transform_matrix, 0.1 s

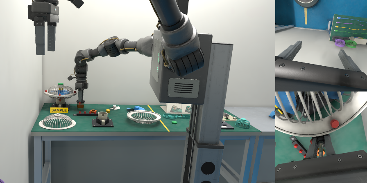R 526 -647 875, 0 1 -100, -16 -99 0, 21. L 498 391 1292, 0 0 -100, 0 100 0, 110. Base. Camera 300 1204 1368, -8 -97 -22, -100 6 7
right matrix: 0.988 -0.155 -0.001 0.526 -0.155 -0.988 0.005 -0.647 -0.002 -0.005 -1.000 0.875; gripper: 0.021
left matrix: -1.000 0.000 -0.002 0.498 0.000 1.000 0.000 0.391 0.002 0.000 -1.000 1.292; gripper: 0.110
base: 0.000 0.000 0.000

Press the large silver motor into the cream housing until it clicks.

right matrix: 0.988 -0.156 0.002 0.526 -0.156 -0.988 0.005 -0.646 0.001 -0.005 -1.000 0.919; gripper: 0.000
left matrix: -1.000 0.000 -0.001 0.497 0.000 1.000 0.000 0.392 0.001 0.000 -1.000 1.292
